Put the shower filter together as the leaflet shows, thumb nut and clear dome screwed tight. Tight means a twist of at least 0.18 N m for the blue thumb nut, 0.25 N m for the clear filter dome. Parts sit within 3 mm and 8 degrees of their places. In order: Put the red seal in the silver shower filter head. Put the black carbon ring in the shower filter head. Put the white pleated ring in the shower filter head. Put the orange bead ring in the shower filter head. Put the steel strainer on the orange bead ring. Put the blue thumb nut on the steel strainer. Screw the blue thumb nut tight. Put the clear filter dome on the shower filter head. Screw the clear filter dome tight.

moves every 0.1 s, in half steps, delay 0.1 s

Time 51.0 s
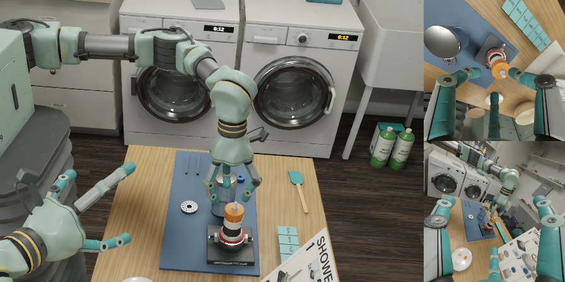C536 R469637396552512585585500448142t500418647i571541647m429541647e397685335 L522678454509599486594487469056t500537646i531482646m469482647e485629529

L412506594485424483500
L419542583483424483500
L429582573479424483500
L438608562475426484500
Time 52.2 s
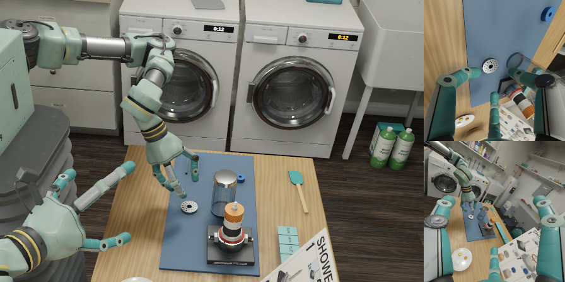C536 R469637397552512584585500448142t500418647i571541647m429541647e397685335 L498703479544588484575473560056t500537646i531482646m469482647e473651559

hold
L500502502502500506500
L502506500503500512500
L508514497507500522500
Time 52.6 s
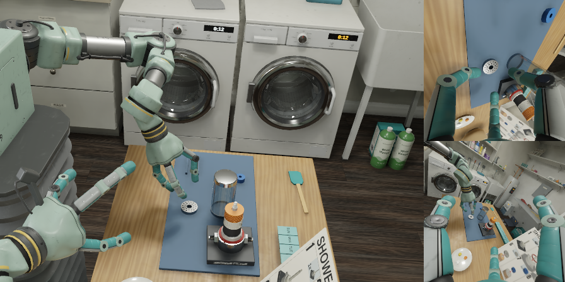C536 R469637397552512584585500448142t500418647i571541647m429541647e397685335 L498704480542590485576474560056t500537646i531482646m469482647e473651558

L512522495510500529500
L516526493512500537500
L518528493515500539500
L518528493515500539500
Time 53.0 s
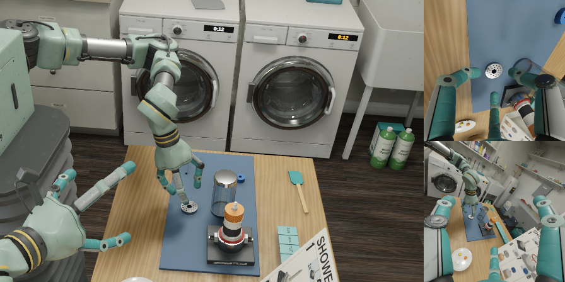C536 R469637397552512584585500448142t500418647i571541647m429541647e397685335 L500709479524597491580485559056t500537646i531482646m469482647e476651553

L516530495515500539500
L514530495512500535500
L510530497510500527500
L506526498505500518500
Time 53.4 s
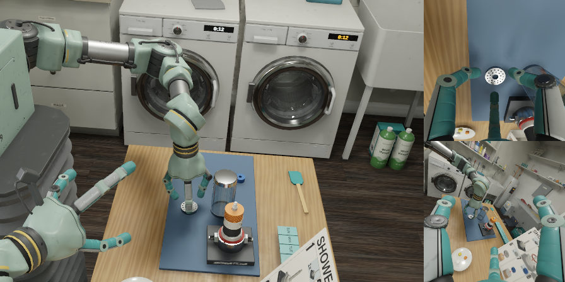C536 R469637396552512584585500448142t500418647i571541647m429541647e397685335 L502714478504600499581498558056t500537646i531482646m469482647e479651546

L502522502
hold
hold
L498500502
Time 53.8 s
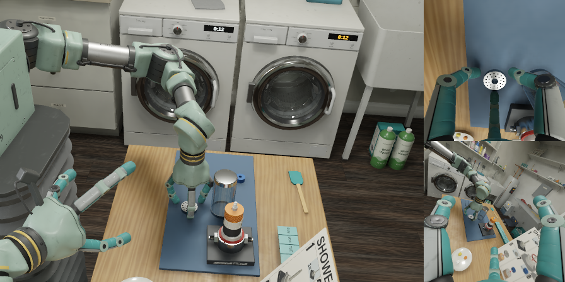C536 R469637397552512584585500448142t500418647i571541647m429541647e397685335 L503717478500600500581500558056t500537646i531482646m469482647e479652544

Lt500496500i497502500m504502500
Lt500489500i490506500m511506500
Lt500489500
Lt500488500i490506500m511506500
Lt500496500i498501500m502501499
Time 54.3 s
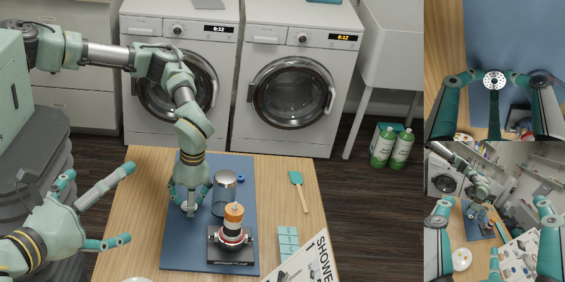C536 R469637396552512584585500448142t500418647i571541647m429541647e397685335 L503717478500600500581500558039t500527647i524487647m476486648e479652544

Lt500496498i494503497m507504497
Lt500493496i489506494m512507494
Lt500490495i486508493m515509493
Li487507494m514509493
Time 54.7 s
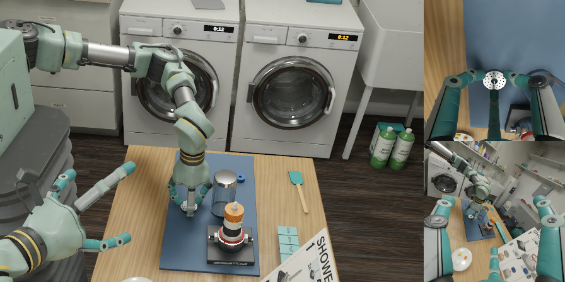C536 R469637396552512585585500448142t500418647i571541647m429541647e397685335 L503717478500600500581500558037t500527646i523487646m477487647e479652544

Lm513508494
hold
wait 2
L498492502
L498482502500500498500
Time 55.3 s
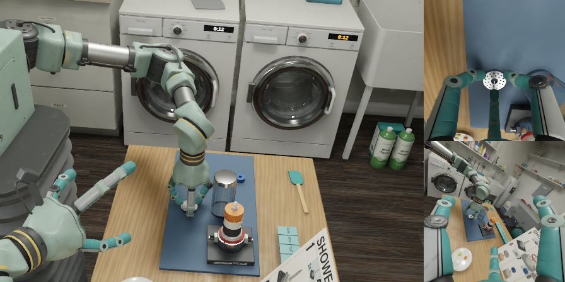C536 R469637396552512585585500448142t500418647i571541647m429541647e397685335 L503717478500600500581500558037t500527646i523487646m477487646e479652544

L496460502495500490500
L496436502491500479500
L496410500484500463500
L500390496477500449500
